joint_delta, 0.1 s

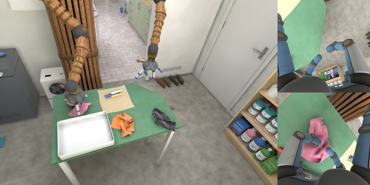R joints -70 46 107 78 -57 -92 -111, 471 -74 906, -42 0 -91, 0 100 -1, 28, tips 0 -24 163, 146 0 158, 0 24 163, -146 0 157. L joints 88 79 -137 104 62 -49 42, 405 549 969, 0 0 -100, -98 -17 0, 26, tips 0 23 163, 146 0 158, 0 -23 163, -146 0 158. Torso joints 675. Base. Camera 1378 15 1860, -64 30 -70, 34 94 9

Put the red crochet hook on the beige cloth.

R500495502508504497491500t500500500i500500500m500500500r500500500 L500500500500500500500501t500500500i500500500m500500499r499500500
